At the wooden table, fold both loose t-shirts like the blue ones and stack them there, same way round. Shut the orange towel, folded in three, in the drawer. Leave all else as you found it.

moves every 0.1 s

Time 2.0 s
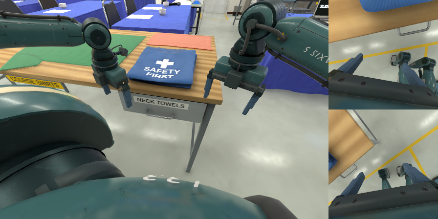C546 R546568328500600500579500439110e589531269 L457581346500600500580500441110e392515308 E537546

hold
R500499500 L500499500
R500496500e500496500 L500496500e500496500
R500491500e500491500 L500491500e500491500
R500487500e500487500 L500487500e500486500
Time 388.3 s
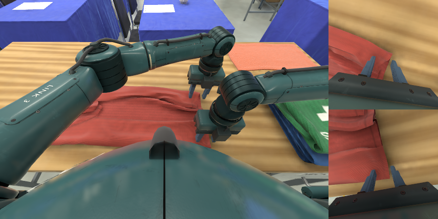C554 R531600297492600500600508500041e611539296 L532602342492600500600508500044e467545313 E500554

L500503500
L500500500
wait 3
R500501500
R500502500
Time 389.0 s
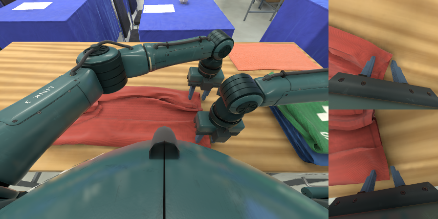C554 R531601297492600500600508500041e611539296 L532602342492600500600508500044e467545313 E500554

R500503500
hold
R500502500
R499503500500500500493
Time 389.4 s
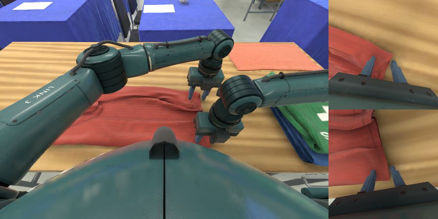C554 R531601297492600500600508500041e611540296 L532602342492600500600508500044e467545313 E500554

R499502500
R498501500500500500488
R497502500
R497502500500500500484
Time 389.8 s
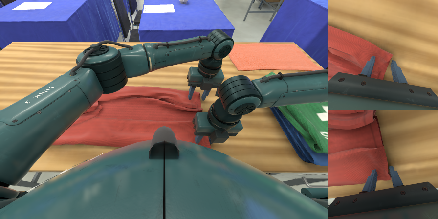C554 R530602297491600500600509500031e610540296 L532602342492600500600508500044e467545313 E500554

R498502500
R499502500500500499493
R498502500
R498503500499500499494
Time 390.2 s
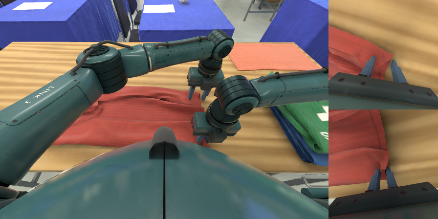C554 R529602297492600501600508500017e609540298 L532602342492600500600508500044e467545313 E500554

R498503500
R499502500500500500496
R498502500
R498503500
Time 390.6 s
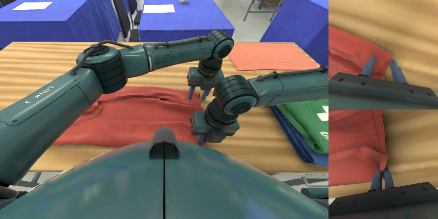C554 R528601297492600500600508500009e608540298 L532602342492600500600508500044e467545313 E500554

R497502500
R497502500
hold
hold
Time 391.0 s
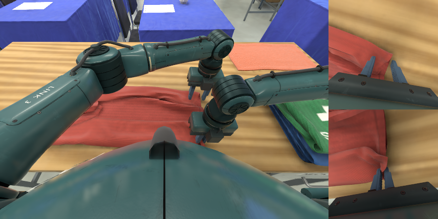C554 R527601298492600500600508500008e607540299 L532602342492600500600508500044e467545313 E500554

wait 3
L500501500
L500502500
L500503500
L500504500
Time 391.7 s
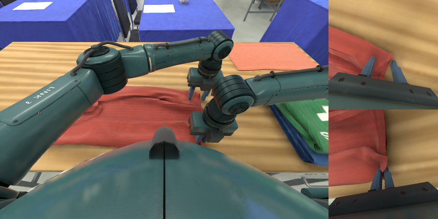C554 R527601298492600500600508500008e607540299 L532603342492600500600508500044e467545313 E500554

L500504500
L499504500
L499504500500500500494
L498503500
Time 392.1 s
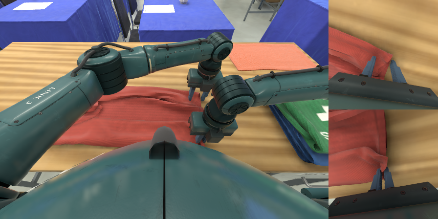C554 R527601298492600500600508500008e607540299 L532604342492600501600508499041e467546313 E500554

L497503500499500500490
L497503500
L498503500500500500493
L497504500
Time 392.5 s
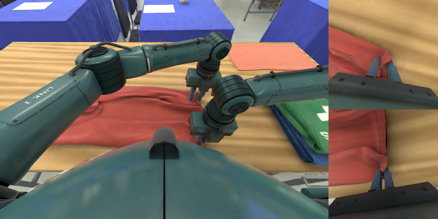C554 R527601298492600500600508500008e607540299 L531604342492600500600508500025e466546314 E500554

R500503500 L498504500500500499494
L497503500
L498504500499500500493
L497504500
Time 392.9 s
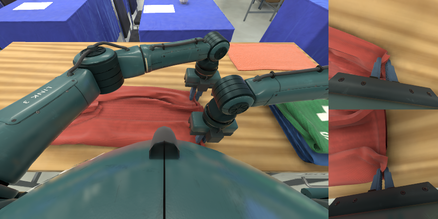C554 R527602298492600500600508500008e607541299 L530604342492600500600508500013e464546314 E500554

L498503500500500500495
L497503500
L496504500
L496504500
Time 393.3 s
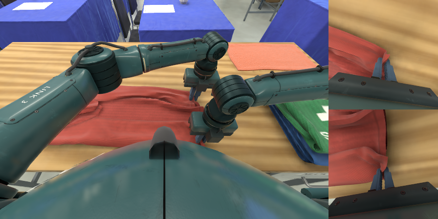C554 R527601298492600500600508500008e607541299 L529603342492600501600508499009e463546314 E500554

hold
hold
L498503500499499500500
hold
hold
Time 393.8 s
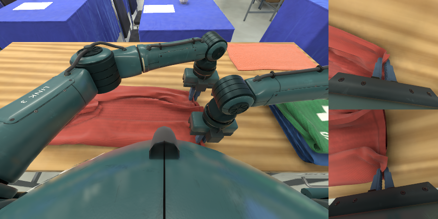C554 R527601298492600500600508500008e607541299 L529603342492600500600508500009e462546314 E500554

hold
R500495500 L498495509
R499487500500500499500 L497487518500500500500
R498482500500500497495 L496480517500500497495
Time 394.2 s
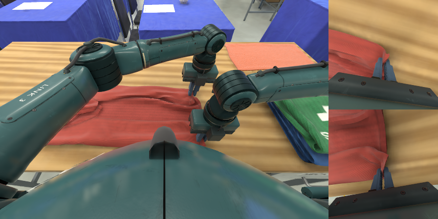C554 R527598297493600500600507500007e607539299 L528600346493600500600507500008e463544314 E500554

R496479500500500495500 L495478512500500495500
R491478501500500494500 L490477510500500494500
R486478501500500493500 L486478508500501493500
R483479501500500492500 L483479505500500492500
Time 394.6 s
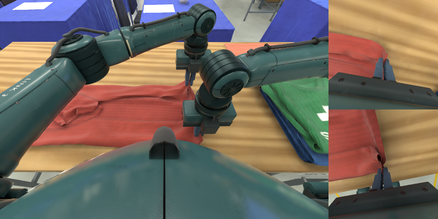C554 R523589297501600500600499500004e598533306 L524591350501600500600499499005e456541316 E500554

R482481501500500492500 L483480503500500492500
R482483501500500493500 L482483502500500493500
R482484501500500493500 L481485501500500494500e470497501
R481485501500500493500 L480486501500500494500e470496500
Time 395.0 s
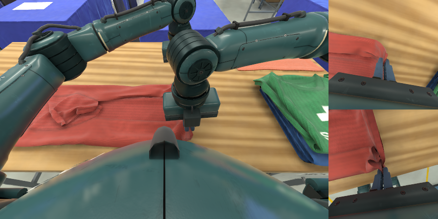C554 R514581297514599500599486500004e583526313 L515583351513599500599487500005e443540317 E500554

R479486501500500493500 L478486501500500493500
R477488501500500494500e464485506 L477487501499500493500
R476489501500499494500e463478502 L476489500499500494500
R475491500500500494500e462475499 L474491500500500494500
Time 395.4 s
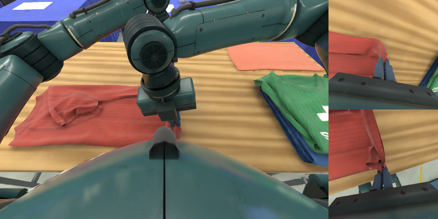C554 R504575298523597500597477500004e567519315 L504577351523597500597477500005e429540316 E500554

R475492500500500494500 L475492500500500494500
R484495500 L484495500500500496500
R496499500500500499500
R501500501
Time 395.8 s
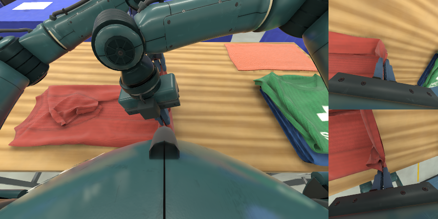C554 R499574297528596500596472500004e557514315 L499575351527596500596473500005e421542314 E500554

hold
hold
hold
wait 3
B500502500
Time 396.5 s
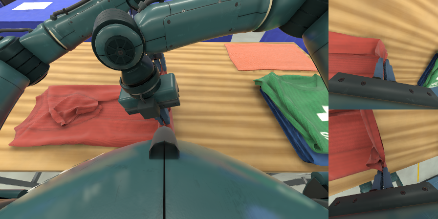C554 R499574298528596500596472500004e557514315 L499575351527596500596473500005e421541314 E500554

B500505500
B500508500
B500511500
B500515500
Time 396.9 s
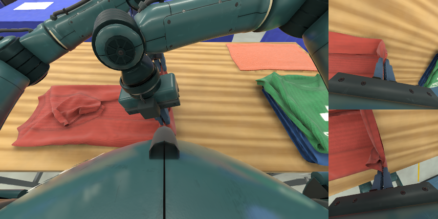C554 R499574298527596500596473500004e557514315 L499575351527596500596473500005e421541314 E500554

B500518500
B500521500
B500523500
B500525500
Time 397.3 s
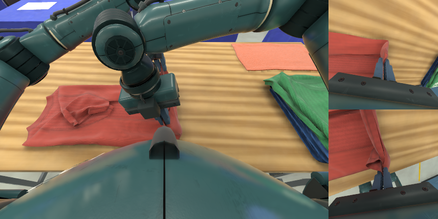C554 R499574298527596500596473500004e557514315 L499575351527596500596473500005e421541314 E500554

B500528500
B500531500
B500533500
B500534500
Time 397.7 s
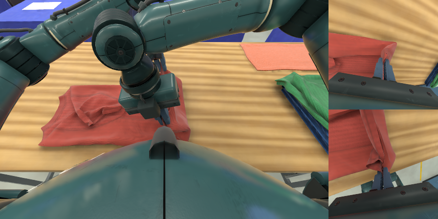C554 R499574298528596500596472500004e557514315 L499575351527596500596473500005e421541314 E500554

B500535500
B500536499
B500538499
B500539500
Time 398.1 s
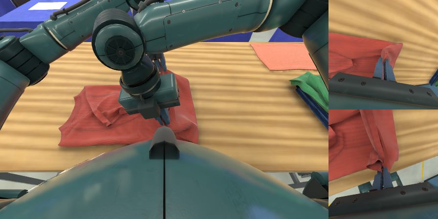C554 R499574298527596500596473500004e557514315 L499575351527596500596473500005e421541314 E500554

B500539500
B500538500
B500538500
B500538500
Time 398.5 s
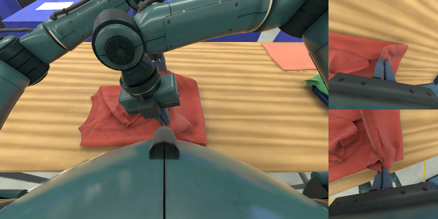C554 R499574298527596500596473500004e557514315 L499575351527596500596473500005e421541314 E500554

B500537500
B500536500
B500535500
B500533500
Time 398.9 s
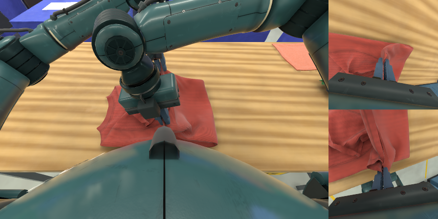C554 R499574298528596500596472500004e557514315 L499575351527596500596473500005e421542314 E500554

B500531500
B501529500
B501527500
B500525500
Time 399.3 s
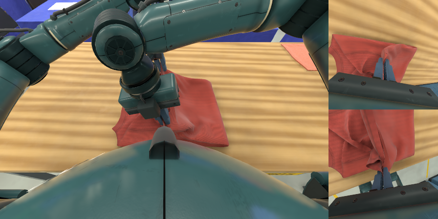C554 R499574298528596500596472500004e557514315 L499575351527596500596473500005e421541314 E500554

B499522500
B500519500
B500516499
B500512499
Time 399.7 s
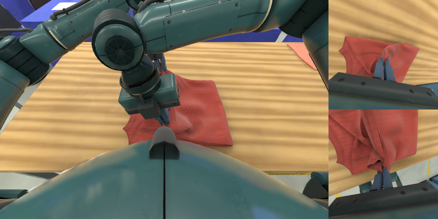C554 R499574298528596500596472500004e556514315 L499575351527596500596473500005e420542315 E500554

B500509500
B500506501
B500503500
hold
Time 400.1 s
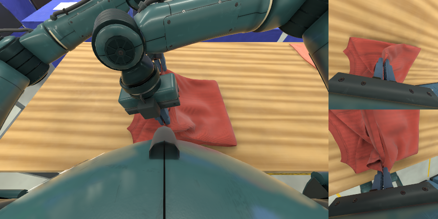C554 R499574298528596500596472500004e557514315 L499575351527596500596473500005e421542314 E500554

hold
hold
hold
B500501500
B500506499
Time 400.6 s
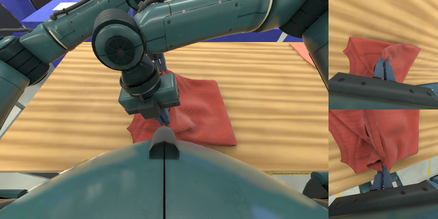C554 R499574298527596500596473500004e557514315 L499575351527596500596473500005e421541314 E500554

B500515499
B500522498
B500526498
B500524498
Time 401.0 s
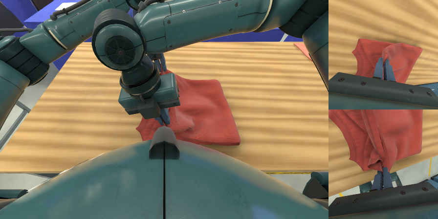C554 R499574298528596500596472500004e558514315 L499575351527596500596473500005e423541314 E500554

B500519498
B500510499
hold
hold
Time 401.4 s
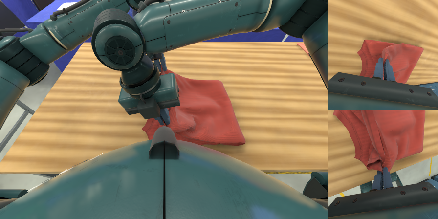C554 R499574298528596500596472500004e557514315 L499575351527596500596473500005e421542314 E500554

hold
hold
hold
hold
R499501500500500499500 L499501500500500499500
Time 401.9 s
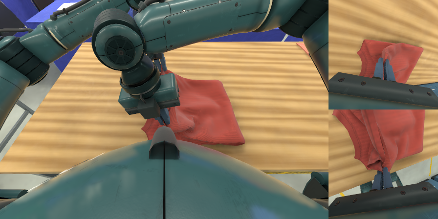C554 R499574298528596500596472500004e557514315 L499575351527596500596473500005e421542314 E500554

R496508500500500495500e485494498 L496508500500500494500
R492515500500500491500e472491496 L492515500500500489500
R490517501500499489500e468498497 L490519500500499487500
R491518501500499489500 L492519500500499486500
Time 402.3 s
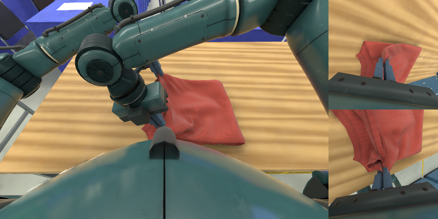C554 R495580298540591500591460500004e547513314 L496582351542591500591458500005e413549311 E500554

R492519501501500490500 L493519500500500487500
R493519501501500491500 L493519500500500488500
R493519500500500492500 L494520501500500488500
R494520500500500492500 L494520501500500488500
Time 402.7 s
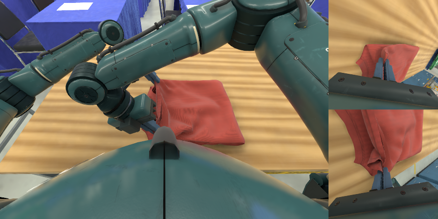C554 R492589298552585500585448500004e535519313 L493591351558582500582442500005e405558304 E500554

R494520501500499493500 L495521500500500489500
R494519500500499494500 L496519500500500490500
R497511500500500496500 L497512500500500494500
hold
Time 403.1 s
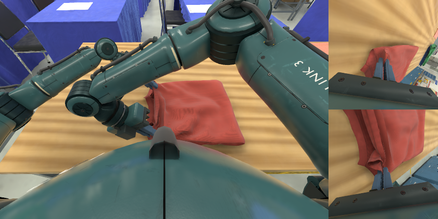C554 R490595298559581500581441500004e528524311 L491597351567574500574433500005e402566298 E500554

R500500500
R500500500
hold
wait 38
R498500500500500501500 L499499500
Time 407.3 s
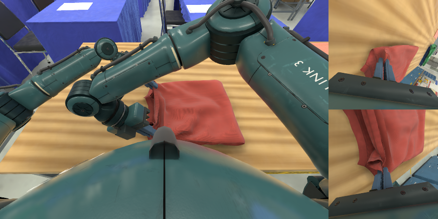C554 R490595298558581500581442500004e528524311 L491597351566575500575434500005e401566299 E500554

R496500500500500502500 L497498500500500501500
R496500499500500503500 L496497500500500502500
R497500499501500503510 L497498500500500502510
R498500500501500503504 L498499500500500502503
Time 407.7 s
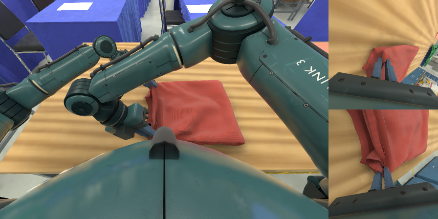C554 R489595298555584501584445500011e528524312 L490596351564576500576436500014e401565299 E500554

R498500500500500503504 L498499499500500503500
L498499499500500503500
R499500500500500502512 L499499500500500503511
R499500500500500503500 L499500500500500503500
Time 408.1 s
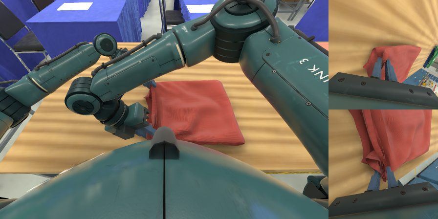C554 R488595298552586501586448500019e529524312 L489596351561579500579439500016e401563300 E500554

L499500500500500503500
R499500500500500501500
hold
hold
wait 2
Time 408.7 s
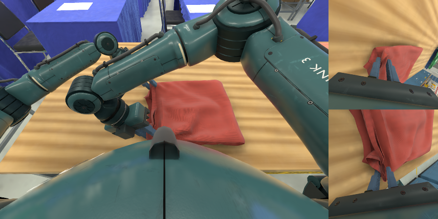C554 R488595298550586501586450500019e530523312 L489596351559581500581441500018e401562300 E500554

R497501500500500506500 L497502500500500507500
R494502500500500512500 L494503500500500514500
R493503500500500515500 L492502500500500516500
R491503500499500515500e517497504 L490502500500500516500
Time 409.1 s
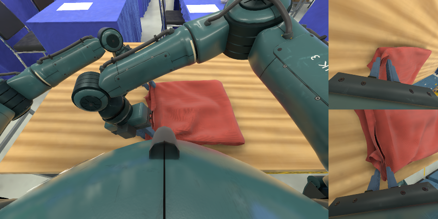C554 R486596298540592501592460500019e536523314 L487597351548588500588452500018e404559303 E500554

R489502500499500514500e517499504 L488502500500500516500
R488501500500500515500e516502504 L487501500500500516500
R485501499500500515500 L485500500500500515500
R482501500500500516500 L483500500500500515500
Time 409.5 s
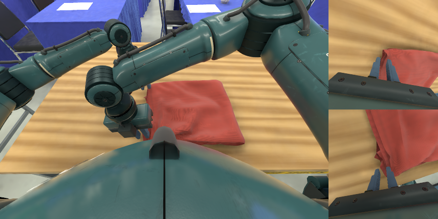C554 R480596298516599500599484501019e542523316 L481597351524597500597476500018e407553307 E500554

R483501500500500516500 L483501500500500514500
R488499500500500514500 L485500500500500512500
R494497500500500510500 L487497499499500508500
R499494501500500506500 L488494499499500504500e496491500
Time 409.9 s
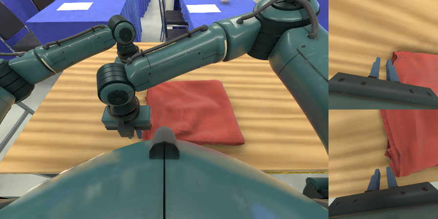C554 R475596298495600500600505501019e549526317 L474597351506600500600494500018e409550308 E500554

R502490501500500504500 L489491499500500503500
R504485501500500503500 L491486499
R508481503500500503500 L492482499500500502500
R511478503500500503500 L493479499500500503500
